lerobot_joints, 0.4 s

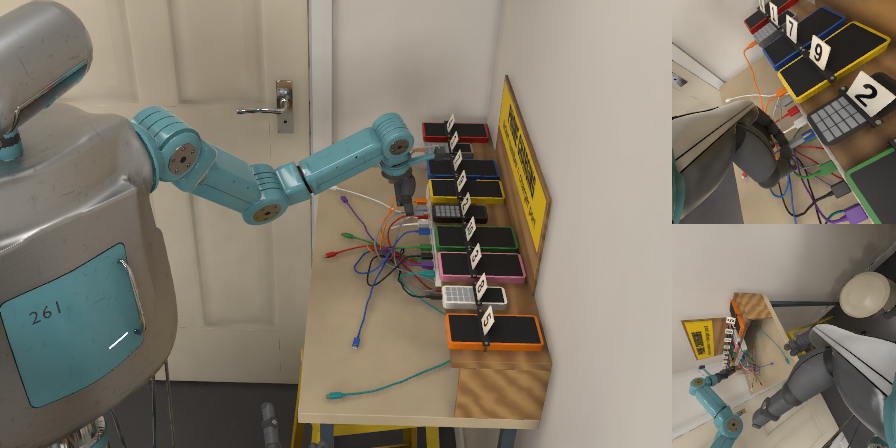R joints 55 7 -64 57 -60 63 -124, 433 125 201, -59 78 21, 35 48 -80, 96, tips 15 -12 123, 21 106 124, 4 106 125. L joints -7 42 64 81 13 -100 78, 161 750 131, 35 -11 -93, 65 -68 33, 0, tips 18 -38 106, 19 -53 108, 6 -43 69. Torso joints 416. Base. Camera 986 -414 1072, -55 62 -56, 75 67 0
{"right_j1.pos": 54.6, "right_j2.pos": 7.4, "right_j3.pos": -64.1, "right_j4.pos": 56.7, "right_j5.pos": -59.6, "right_j6.pos": 62.6, "right_j7.pos": -124.1, "right_grip.pos": 100, "right_thumb_x.pos": 15.1, "right_thumb_y.pos": -12.0, "right_thumb_z.pos": 123.1, "right_index_x.pos": 21.2, "right_index_y.pos": 105.7, "right_index_z.pos": 124.2, "right_middle_x.pos": 4.1, "right_middle_y.pos": 106.3, "right_middle_z.pos": 125.3, "left_j1.pos": -7.4, "left_j2.pos": 41.8, "left_j3.pos": 63.9, "left_j4.pos": 81.1, "left_j5.pos": 13.3, "left_j6.pos": -100.4, "left_j7.pos": 77.6, "left_grip.pos": 0, "left_thumb_x.pos": 17.6, "left_thumb_y.pos": -37.6, "left_thumb_z.pos": 105.9, "left_index_x.pos": 19.0, "left_index_y.pos": -52.5, "left_index_z.pos": 107.7, "left_middle_x.pos": 6.5, "left_middle_y.pos": -43.3, "left_middle_z.pos": 68.6, "t1.pos": 415.9, "forward.pos": 0.0, "left.pos": 0.0, "turn_left.pos": 0.0}

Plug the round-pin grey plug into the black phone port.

{"right_j1.pos": 54.6, "right_j2.pos": 7.4, "right_j3.pos": -64.1, "right_j4.pos": 56.6, "right_j5.pos": -59.5, "right_j6.pos": 62.6, "right_j7.pos": -124.1, "right_grip.pos": 100, "right_thumb_x.pos": 15.0, "right_thumb_y.pos": -12.0, "right_thumb_z.pos": 123.1, "right_index_x.pos": 21.2, "right_index_y.pos": 105.6, "right_index_z.pos": 124.3, "right_middle_x.pos": 4.0, "right_middle_y.pos": 106.3, "right_middle_z.pos": 125.3, "left_j1.pos": -6.1, "left_j2.pos": 43.8, "left_j3.pos": 62.1, "left_j4.pos": 78.6, "left_j5.pos": 12.8, "left_j6.pos": -101.8, "left_j7.pos": 78.2, "left_grip.pos": 0, "left_thumb_x.pos": 18.0, "left_thumb_y.pos": -40.4, "left_thumb_z.pos": 104.1, "left_index_x.pos": 19.3, "left_index_y.pos": -49.5, "left_index_z.pos": 106.1, "left_middle_x.pos": 6.4, "left_middle_y.pos": -43.3, "left_middle_z.pos": 68.5, "t1.pos": 415.9, "forward.pos": 0.0, "left.pos": 0.0, "turn_left.pos": 0.0}
